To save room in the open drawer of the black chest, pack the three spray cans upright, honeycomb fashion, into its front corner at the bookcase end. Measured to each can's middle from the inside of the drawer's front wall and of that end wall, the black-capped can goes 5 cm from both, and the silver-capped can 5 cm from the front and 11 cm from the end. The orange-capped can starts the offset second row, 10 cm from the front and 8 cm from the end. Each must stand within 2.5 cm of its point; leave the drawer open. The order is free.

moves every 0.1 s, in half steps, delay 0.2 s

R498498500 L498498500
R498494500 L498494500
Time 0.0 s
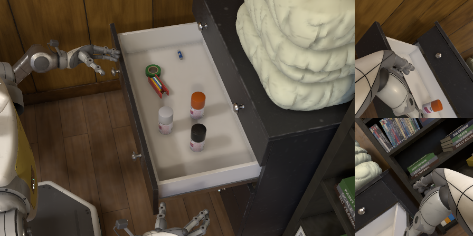C552 R514781391535529589593487467104t509490633i525612635m507613635r489613631e433801282 L451787536593514465468478408104t509510633i525388635m507387635r489387631e329818494

R500482500e500482500 L500480500e500482500
R500464500e498464500 L500464500e500464498
R498452500e500454500 L498454500e500456500
R498448498e506454498 L498448500e502458506
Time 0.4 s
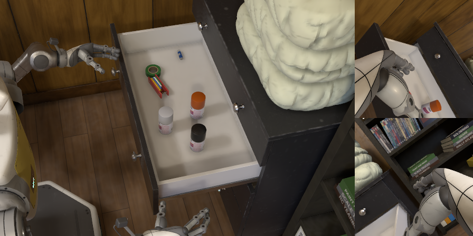C552 R514778391535529589594487467104t509490633i525612635m507613635r489613631e434799282 L451784536593514465468478408104t509510633i525388635m507387635r489387631e329817495

R498450498e504456498 L498450500e502458506
R498456500e502460500 L498456498e500460502
R498460500e500462500 L498460498e500462498
R498464500e496464502 L500464500e500462496
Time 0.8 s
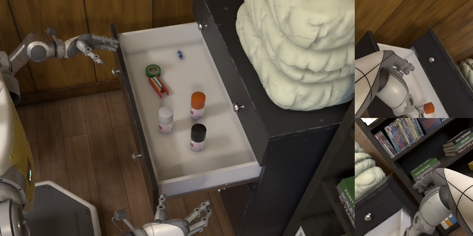C552 R514767391535529589594487467104t509490633i525612635m507613635r489613631e435789282 L451773536593514465469478408104t509510633i525388635m507387635r489387631e330807495

R498474500e490470503 L500476500e497464490
hold
hold
L498498500
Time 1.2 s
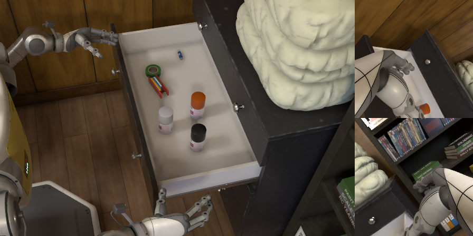C552 R514761391535529589593487467104t509490633i525612635m507613635r489613631e434781282 L451767536593514465468478408104t509510633i525388635m507387635r489387631e330798494

hold
hold
L504496496493502493500t500498501i500502501m500502500r500502500
L508494495485504487500t501494501i500506501m500506500r500506500
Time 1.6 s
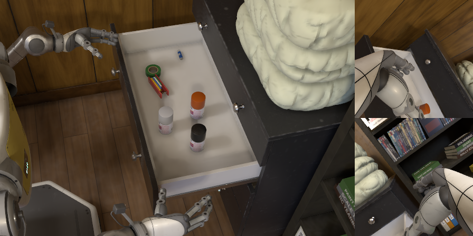C552 R514761391535529589593487467104t509490633i525612635m507613635r489613631e433781282 L451767536593514465468478408104t509510633i525388635m507387635r489387631e329798494

R500498500 L513490491478506480500t501491500i500509500m500509500r500509500
L519486488470508473500t502490500i500508499m500511500r500511500
L523484486458510469500t501491500m500505500r500505500
L528480482449514464500t501497500i500501499m500505500r500505500
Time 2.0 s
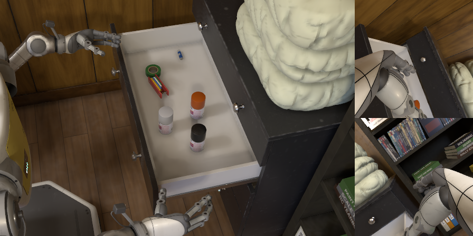C552 R514761391535529589593487467104t509490633i525612635m507613635r489613631e433781283 L453765534592498461462470412090t510502634i525397637m506395635r489394631e332800492

L528476482445516463500t500497500i500504500m500504500r500504500
L527474484443516463500t500496500m500502500e546524476
L525474488441516465500t501484500i500510501m500504500e529512492
L525476490438518469500t500497500i500502500m500501500e529512494
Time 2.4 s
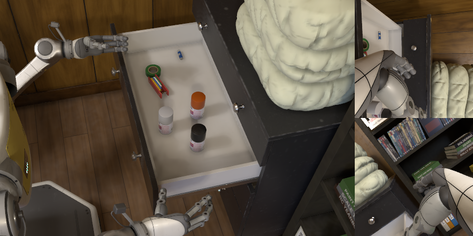C552 R514761391535529589593487467104t509490633i525612635m507613635r489613631e433781283 L459759531582458460443452433078t511496634i525401635m506402635r489401631e342807486

L525474490438520471500t499504500i500499500e530512496
L525474492438520473500t499508500e530510498
L525476494438520477500e526508502
L527476494436522479500e526506504
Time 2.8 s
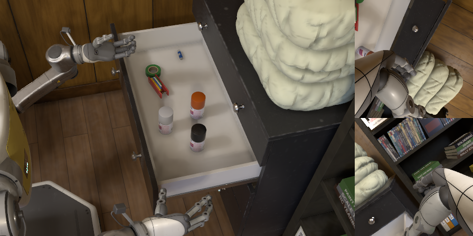C552 R514761391535529589593487467104t509490633i525612635m507613635r489613631e433781283 L464752529563426478423444468072t512492634i525404636m506403635r489402631e349810484

L526476496436522479500e530508500
L526478496435522481500e534510497
L528480496437524485500e534508501
L528482496437526487500e532506505
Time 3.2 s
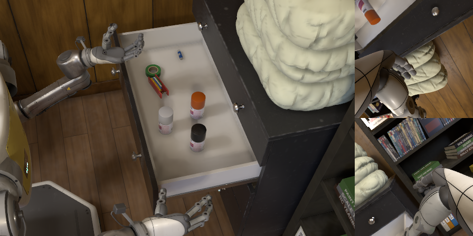C552 R514761391535529589593487467104t509490633i525612635m507613635r489613631e433781283 L470747530548413509412452509075t511494634i525404636m506403635r489402631e355811485

L530484496435526487500e529504510
L532486497435526489500e527502516
L534488497436526493500e526500520
L534490497436526495500e526500526
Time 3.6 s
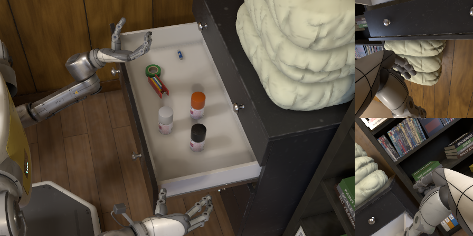C552 R514761391535529589593487467104t509490633i525612635m507613635r489613631e433781283 L477743530544421543414476545075t511494634i525404636m506403635r489402631e362813485

L535490495434526495500
L537494493434526497500
L537498491434526499500
L539500489434526501500e533494533
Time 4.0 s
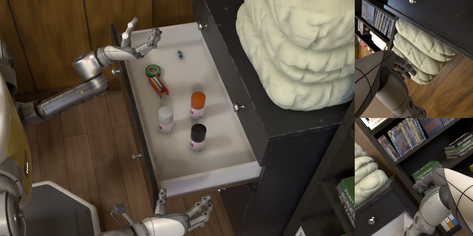C552 R514761391535529589593487467104t509490633i525612635m507613635r489613631e433781283 L486742530552447567425508565075t511494634i525404636m506403635r489402631e369813490

L541502485435526505500e538494531
L541506485435526507500e542494529
L539508483435526507500e544494526
L540512481435524509500e546492522
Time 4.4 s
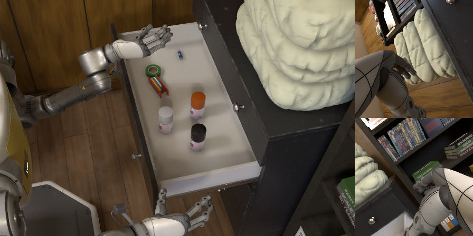C552 R514761391535529589593487467104t509490633i525612635m507613635r489613631e433781283 L495745528567484573438541566075t511494634i525404636m506403635r489402631e376812497

L542516477433524513500
L542518475435522515500
L540522475436522517500
L538526473434522519500
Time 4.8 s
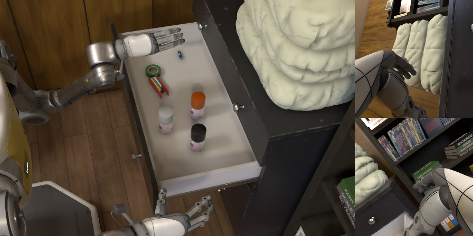C552 R514761391535529589593487467104t509490633i525612635m507613635r489613631e433781283 L506750523579524557444567549075t511494634i525404636m506403635r489402631e386811502

L536532471436520523500
L537536467438518527500
L537540467437516529500
L535546465439514531500e551492492
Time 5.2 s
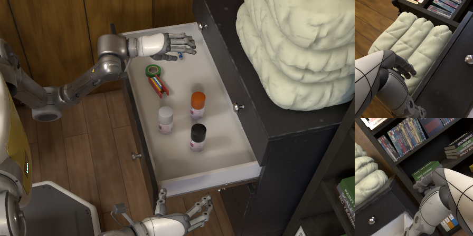C552 R514761391535529589593487467104t509490633i525612635m507613635r489613631e433781283 L515758515578557524438575522075t511494634i525403636m506403635r489402631e397809504

L533552463441514535500e549492490
L529556462443512537500
L527564460444510542500
L525570460446510544500
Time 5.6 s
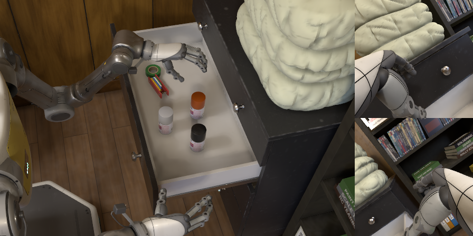C552 R514761391535529589593487467104t509490633i525612635m507613635r489613631e433781282 L522771505561577484421562497075t511494634i525403636m506403635r489402631e408807503

L523574462452508546500
L519574465456506547500
L512564471465504539500
L508554477475502530500
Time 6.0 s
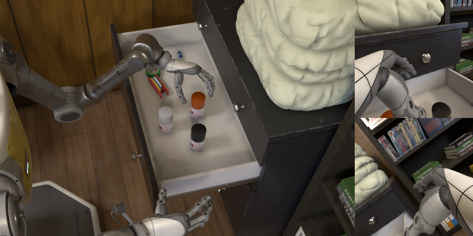C552 R514761391535529589593487467104t509490633i525612635m507613635r489613631e433781282 L527787495531580449405527485075t511494634i525403636m506403635r489402631e416804501

L505540484484500523500
L503528490489500517500
L500514494
L500502498500500502500
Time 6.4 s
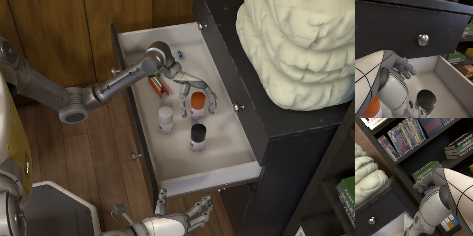C552 R514761391535529589593487467104t509490633i525612635m507613635r489613631e433781282 L528798490513574434401502483075t511494634i525403636m506403635r489402631e421803499

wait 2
L498498502
hold
L498498502
L498496502
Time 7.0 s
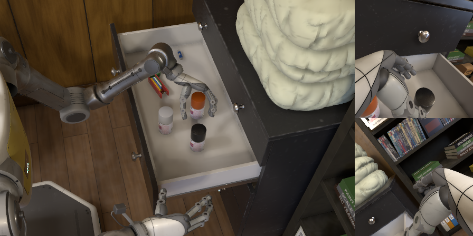C552 R514761391535529589593487467104t509490633i525612635m507613635r489613631e433781282 L528799489511573433401500483075t511494634i525403636m506403635r489402631e422803499

hold
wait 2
L499514492t500498500i500503500m500504500r500504500
L499530484t501496500i500505500m500505500r500505500e486508495
L502540476m500505500r500505500e480508502
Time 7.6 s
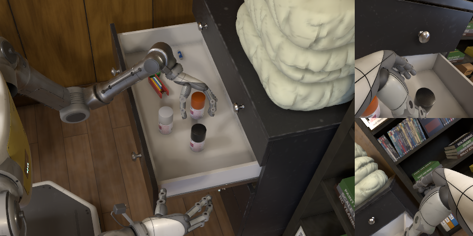C552 R514761391535529589594487467104t509490633i525612635m507613635r489613631e433781282 L528799489511573433401500483075t511494634i525403636m506403635r489402631e422803499

L502544472t501496500i500505500m500505500r500505500e482508495
L502540476t501496500i500505500m500505500r500505500
L502532480i500505500m500505500r500505500
L501520488t501496500i500505500m500505500r500505500e494504496
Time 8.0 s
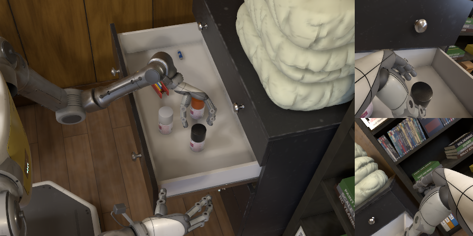C552 R514761391535529589593487467104t509490633i525612635m507613635r489613631e433781282 L529807484511573433401500484065t512491634i525409636m506409635r489408631e418805498

L498508496t501496500i500505500m500505500r500505500e493500509
L498502498t501496500i500505500m500505500r500505500e495500510
Lt501496500i500505500m500505500r500505500
Lt501496500i500505500m500505500r500505500
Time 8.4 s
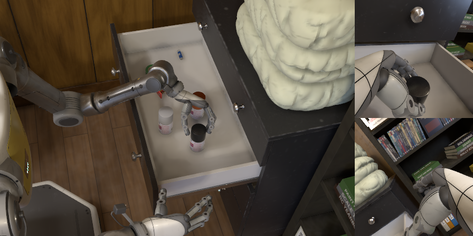C552 R514761391535529589594487467104t509490633i525612635m507613635r489613631e433781282 L529813482511573433401500484054t513486634i525415636m506415635r489415631e417805497

Lt501496500i500505500m500505500r500505500
L498498502t500497500i500502500m500501500r500505500
Lt501489499i500505499m500502499
Lt501481497i499508498m500504498
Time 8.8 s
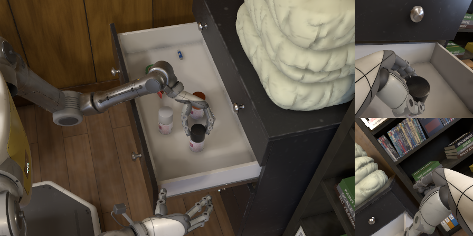C552 R514761391535529589594487467104t509490633i525612635m507613635r489613631e433781282 L529813481511573433401500483047t513483634i525420636m506420636r489421631e417806498

L498496500t502479496i499510498m500506498
L498486498t502479495i499513497m500508498r500501500e499494514
L496472496t501480496r500503500e502492520
L491462487500508500500t501480496e507492517
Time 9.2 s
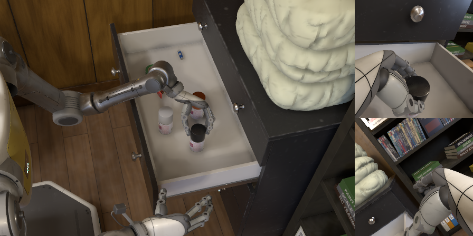C552 R514761391535529589594487467104t509490633i525612635m507613635r489613631e433781282 L529813481511573433401500483045t513481634i525420635m506419635r489424631e417806498

L484458477500516500500t501480496
L473470460500522500500t501479496
L465486443498528500500t501479496
L459496432498532500500t501479496
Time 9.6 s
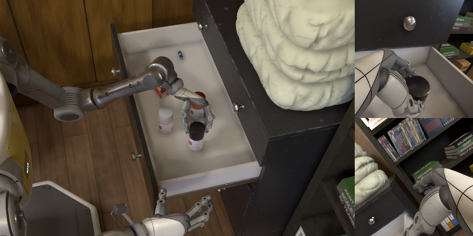C552 R514761391535529589593487467104t509490633i525612635m507613635r489613631e433781282 L527806478507574433401500489044t513481634i525421635m506420635r489427631e418804501

L458500430500536500500t501479496
L456504428500538500500t501479496
L456504428498536500500t501479496
L459506434498530500500t501479496
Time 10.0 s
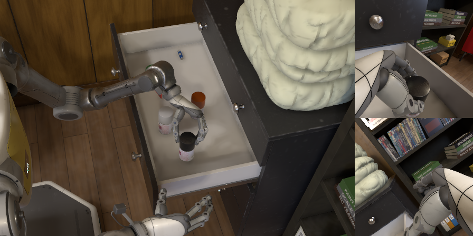C552 R514761391535529589593487467104t509490633i525612635m507613635r489613631e433781282 L518804464492574433401500512044t513481634i525421635m506420635r489427631e417804502

L465510443498524500500t501479496
L475510458500516500500t501479496
L484508475500508500500t501479496
L491502489t501479496
